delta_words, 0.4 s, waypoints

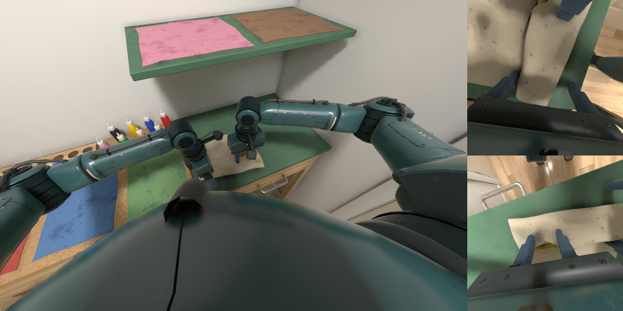R 39 470 330, 0 100 0, -94 0 -33, 43. L -85 490 281, 21 98 4, 38 -4 -92, 98. Base. Head -13 54. Camera 1309, 0 81 59, 100 0 0

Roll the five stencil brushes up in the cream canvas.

R down 6 near 1 L down 2 near 1 tipaway 0 B500500500
